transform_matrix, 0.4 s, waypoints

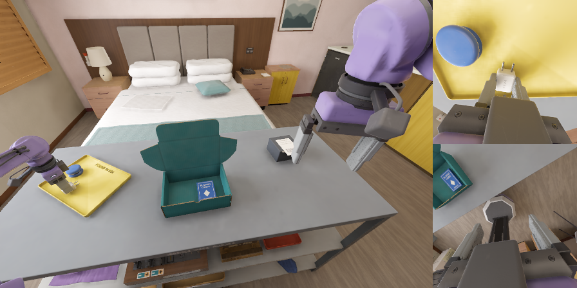R 396 -151 1195, 0 0 -100, 0 -100 0, 94. L 428 700 848, 0 0 -100, -47 -88 0, 34. Base. Camera 134 15 1421, 76 14 -64, 18 -98 0
right matrix: 1.000 0.000 -0.001 0.396 0.000 -1.000 0.001 -0.151 -0.001 -0.001 -1.000 1.195; gripper: 0.094
left matrix: 0.882 -0.471 -0.001 0.428 -0.471 -0.882 -0.001 0.700 0.000 0.001 -1.000 0.848; gripper: 0.034
base: 0.000 0.000 0.000

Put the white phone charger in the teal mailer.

left matrix: 0.882 -0.471 0.001 0.427 -0.471 -0.882 0.001 0.698 0.001 -0.001 -1.000 0.917; gripper: 0.032
